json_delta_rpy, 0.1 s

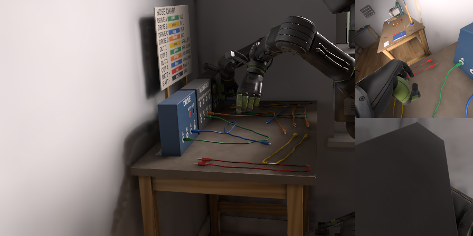R 580 -292 40, 16 4 -99, -2 -100 -4, 0, tips 16 35 106, 19 56 108, 6 45 63, -10 43 56, -22 42 51. L 398 282 137, 24 0 -97, 1 -100 0, 9, tips 18 -30 107, 18 -64 108, 7 -43 74, -10 -40 66, -21 -39 59. Base. Camera 142 1651 504, 32 -91 -26, -95 -31 -7

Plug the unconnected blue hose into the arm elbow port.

{}
